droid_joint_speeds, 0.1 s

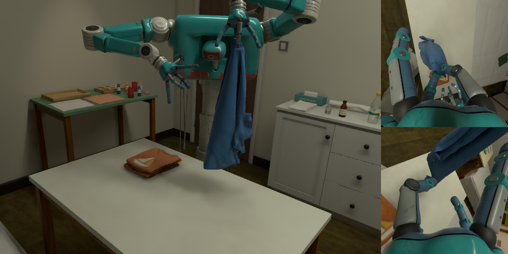R joints 42 77 -57 138 56 -29 103, 378 -155 402, 42 71 -57, 90 -43 12, 40, tips 0 -27 123, 96 0 109, 0 27 123, -97 0 108. L joints 101 33 -63 97 -99 99 85, 467 32 577, 42 0 -91, 91 1 42, 0, tips 0 -4 121, 76 0 122, 0 -11 127, -76 0 122. Torso joints 663. Base. Camera 1598 -180 655, -94 4 -33, 3 100 3

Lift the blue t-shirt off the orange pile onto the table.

[-0.48, -0.06, 0.07, -0.10, -0.28, 0.46, 0.09, 0.68, 0.000, 0.000, 0.000, 0.000, 0.000, 0.000, 0.000, 0.000, 0.000, 0.000, 0.000, 0.000, 0.05, -0.14, -0.03, -0.19, -0.03, -0.02, -0.04, 1.00, 0.000, 0.000, 0.000, 0.000, 0.000, 0.000, 0.000, 0.000, 0.000, 0.000, 0.000, 0.000, 0.000, 0.000, 0.000, 0.00]
